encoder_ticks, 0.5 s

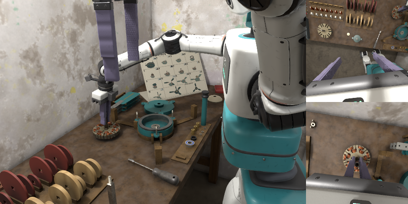R joints 92 23 -114 54 -81 66 -133, 643 -237 77, 15 -5 -99, -28 -96 0, 16. L joints -18 140 53 91 -40 107 -139, 362 251 492, 0 0 -100, 0 -100 0, 128. Torso joints 373. Base. Camera 204 715 626, 19 -89 -41, -98 -20 -3
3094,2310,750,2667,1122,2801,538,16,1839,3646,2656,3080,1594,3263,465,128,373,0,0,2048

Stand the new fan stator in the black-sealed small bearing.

3203,2372,750,2790,1139,2869,578,0,1841,3645,2657,3081,1595,3264,466,128,372,0,0,2048
